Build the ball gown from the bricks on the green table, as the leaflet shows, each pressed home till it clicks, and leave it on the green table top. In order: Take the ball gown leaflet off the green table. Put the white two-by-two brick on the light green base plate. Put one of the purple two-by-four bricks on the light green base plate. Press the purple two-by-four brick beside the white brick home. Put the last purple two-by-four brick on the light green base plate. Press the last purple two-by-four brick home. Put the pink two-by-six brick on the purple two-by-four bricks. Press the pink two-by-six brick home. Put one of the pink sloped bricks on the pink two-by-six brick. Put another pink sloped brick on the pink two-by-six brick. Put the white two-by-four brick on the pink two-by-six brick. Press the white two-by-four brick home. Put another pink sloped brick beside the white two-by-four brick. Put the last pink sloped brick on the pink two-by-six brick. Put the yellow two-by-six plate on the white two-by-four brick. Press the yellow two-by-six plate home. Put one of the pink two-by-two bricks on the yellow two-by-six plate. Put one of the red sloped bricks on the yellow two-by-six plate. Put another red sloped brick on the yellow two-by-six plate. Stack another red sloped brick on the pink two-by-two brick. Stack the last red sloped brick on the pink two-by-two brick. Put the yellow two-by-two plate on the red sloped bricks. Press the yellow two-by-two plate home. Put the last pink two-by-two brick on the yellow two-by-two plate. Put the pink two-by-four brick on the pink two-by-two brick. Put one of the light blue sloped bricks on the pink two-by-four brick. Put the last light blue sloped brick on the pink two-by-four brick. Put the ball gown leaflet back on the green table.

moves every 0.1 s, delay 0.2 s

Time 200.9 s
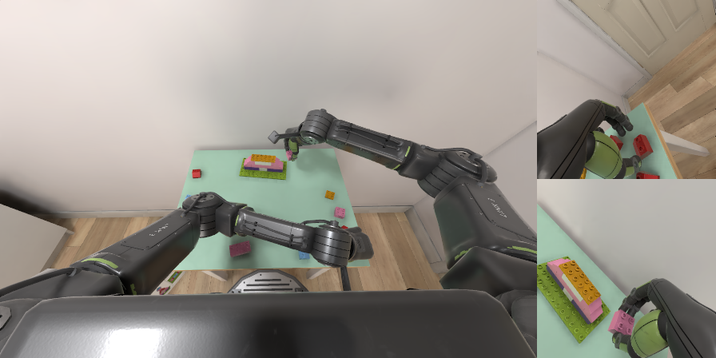C555 R514618363500600500484500599026t515525624i523565625m506566625r490542556l478541551e587574307 L555637282498598517401500488037t515479625i524427625m506427625r490460566l479461559e461602295 E499555

R450504509501519499500e436502515
R467512505501512499500
R483516502501506500500
R495512500
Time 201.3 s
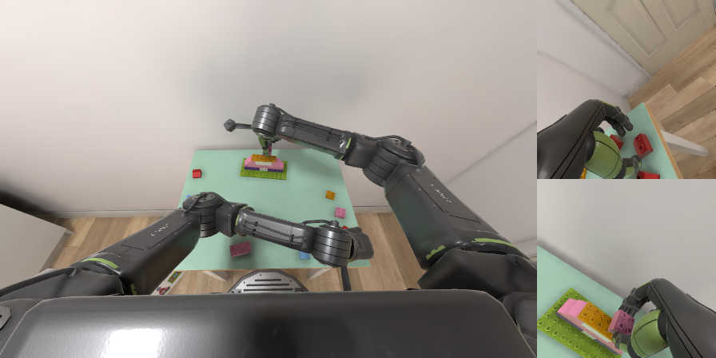C555 R494620367501600499509501600026t515525624i523565625m506566625r490542556l478541551e563576313 L555637281498598517401500488037t515479625i524427625m506427625r490460566l479461559e462602294 E499555

R499504499
hold
hold
R500499499
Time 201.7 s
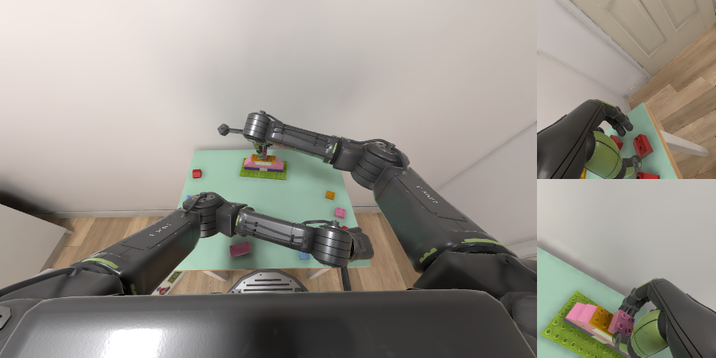C555 R493624367501600500511500599026t515525624i523565625m506566625r490542556l478541551e560578313 L555637281498598517401500488037t515479625i524427625m506427625r490460566l479461559e461602294 E499555

R500501498
R500503498499500501500
R501504499
R502503500
R501502500
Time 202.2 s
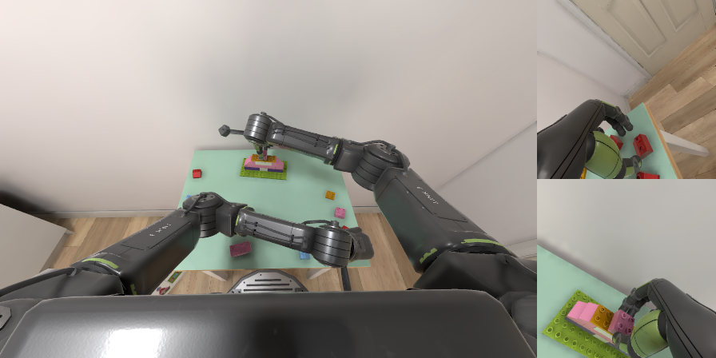C555 R493625367500600499511501599026t515525624i523565625m506566625r490542556l478541551e561578312 L555637281498598517401500488037t515479625i524427625m506427625r490460566l479461559e461602294 E499555

R501502500
R501502500
R502503500
R502504500
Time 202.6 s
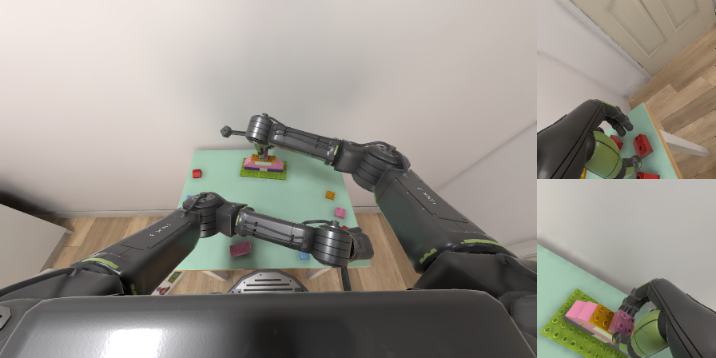C555 R494626367500600499511501599026t515525624i523565625m506566625r490542556l478541551e562579312 L555637282498598517401500488037t515479625i524427625m506427625r490460566l479461559e461602295 E499555

R502506500
R502507500
R501509500
R501509500t501527491i499487496r500501500
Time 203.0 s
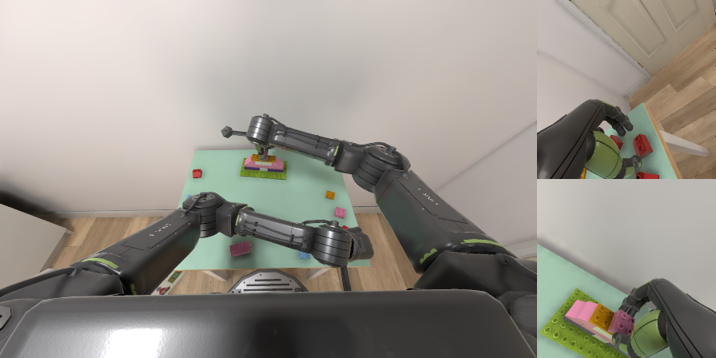C555 R494627368499600499511501599026t516524624i523565625m506565625r490542556l478541551e562579312 L555637282498598517401500488037t515479625i524427625m506427625r490460566l479461559e461602295 E499555

R502510499
R502512499
R501513499
R500499500
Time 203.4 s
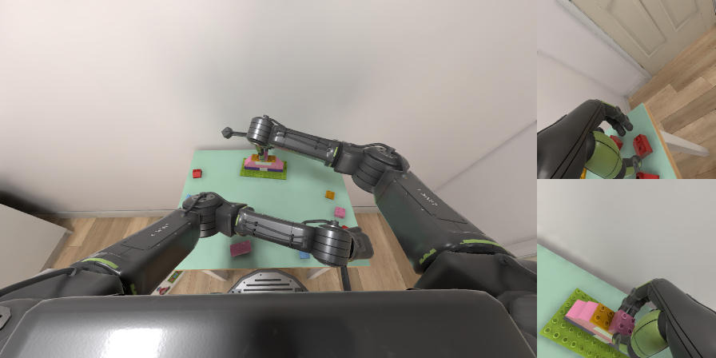C555 R494628368499600500511501599026t515524624i524564625m506564624r490543556l478541551e562580313 L555637282498598517401500488037t515479625i524427625m506427625r490460566l479461559e461602295 E499555

hold
hold
hold
R500500498
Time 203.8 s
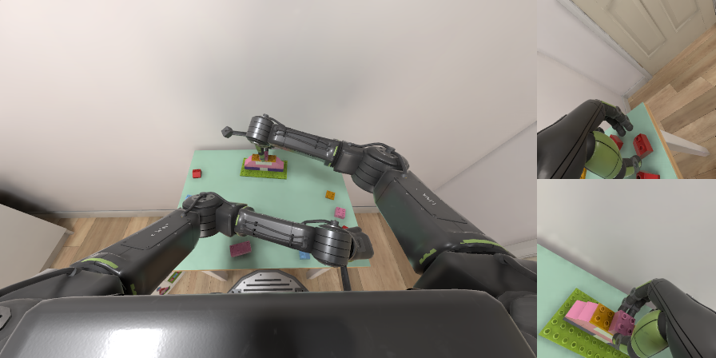C555 R494627368500600499511501599026t515524624i524564625m506565624r490543556l478541551e561579312 L555637282498598517401500488037t515479625i524427625m506427625r490460566l479461559e461602294 E499555

hold
R500500498
Rt503527492i498487496
R500500498
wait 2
R500499498t503523494i498489497m500490497 L500499501495500499500
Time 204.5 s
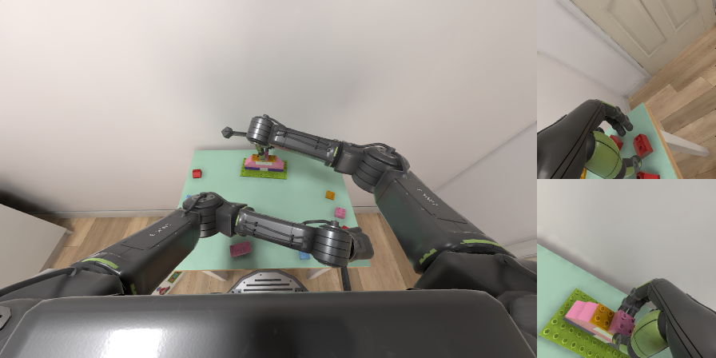C555 R494627368500600499511501599026t515524624i524564625m506565624r490543556l478541551e562580312 L555637281498598517401500488037t515479625i524427625m506427625r490460566l479461559e461602294 E499555

R500498498t501510498i499495499m500496499 L500498503490500499500
Rt500499500i500501500m500501500 L500498505489499499500
Rt500497500i500503500m500503500 L500498504490499498500
Rt500496500i500505500m500505500 L500499502494500499500
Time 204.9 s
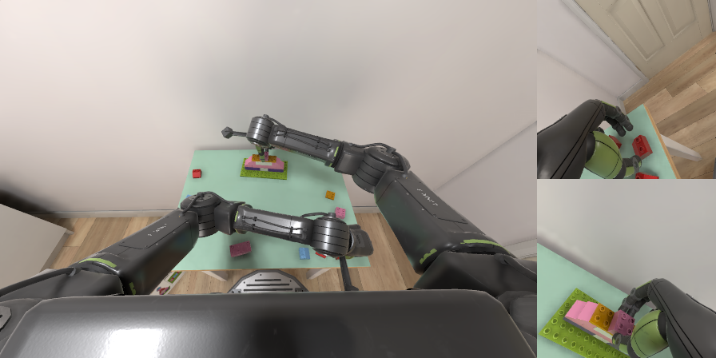C555 R494627367500600499511501599028t515523625i524565625m506566625r490543556l478541551e562580312 L556637282499600506401500487037t515479625i524427625m506427625r490460566l479461559e459602295 E499555

R500496499t500488500i500515500m500515500r500498503l500500502
R504486499500498500500r500497504l500499503
R510476498500495500500t500494500r500498507l501498506
R527473494500487500500m500503500l500499503
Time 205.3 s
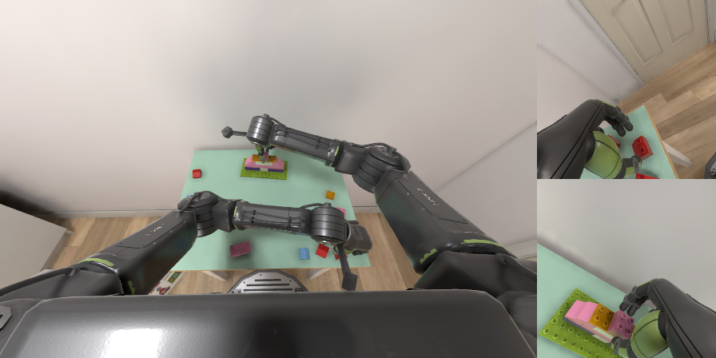C555 R496623367500600499509501600053t515511625i524579625m506580625r490541559l478541553e563579312 L556637283500600500401500487037t515479625i524427625m506427625r490460566l479461559e459602295 E499555

R545477491499478500500r500500504
R556485490499473500500t500501500r500500502l500500502e571487480
R559494489500471501500r500500502
R560499488499470501500r500500502
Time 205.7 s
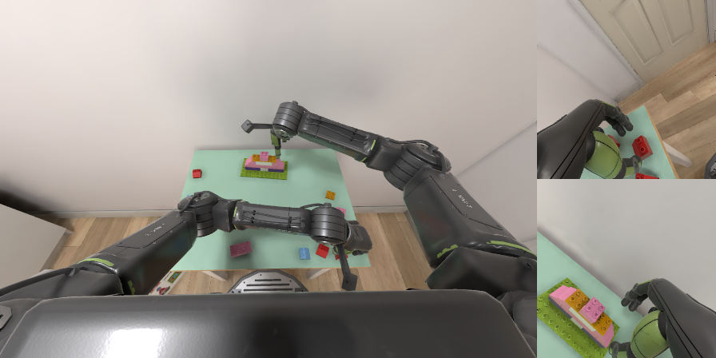C555 R515615364501600499476501597054t515512625i524581625m506581625r490540564l478540557e585574308 L556637283500600500401500487037t515479625i524427625m506427625r490460566l479461559e458602295 E499555

R558502488499471501500l500500502
R555507489500472501500
R550515489500474500500
R534521493500483500500l501500501
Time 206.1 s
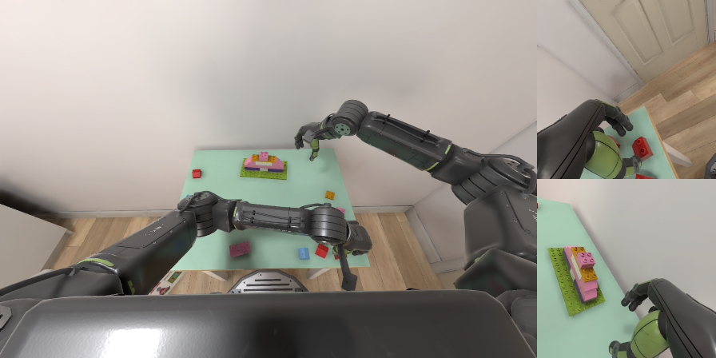C555 R538617360500600499441501581054t515512625i524581625m506581625r490540566l478540559e610570292 L555637283500600500401500487037t515479625i524427625m506427625r490460566l479461559e458602295 E499555

R516523496500492500500
R505515498500496499500
hold
hold
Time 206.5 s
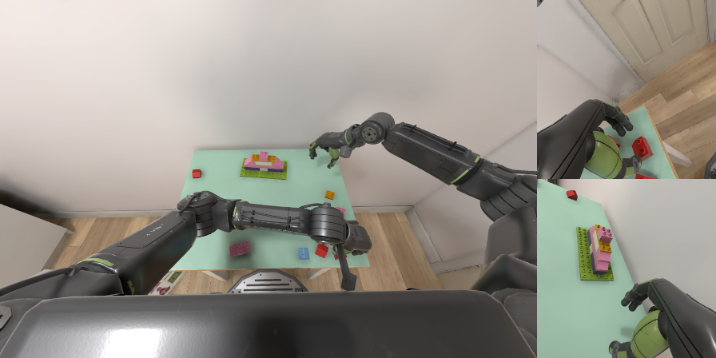C555 R547626358500600500428500569054t515512625i524581625m506581625r490540566l479540559e614572286 L555637283500600500401500487037t515479625i524427625m506427625r490460566l479461559e458602295 E499555

hold
hold
hold
L499499498505500500500
L499499497509500501500
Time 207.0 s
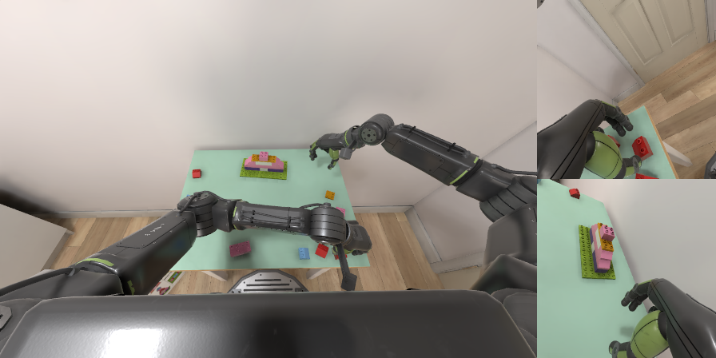C555 R548626358501600500428500569054t515512625i524581625m506581625r490540566l479540559e615572286 L555637283500600500401500487037t515479625i524427625m506427625r490460566l479461559e458602295 E499555

L499499496511501501500
L499499496510501501500
L499499498506500500500
hold
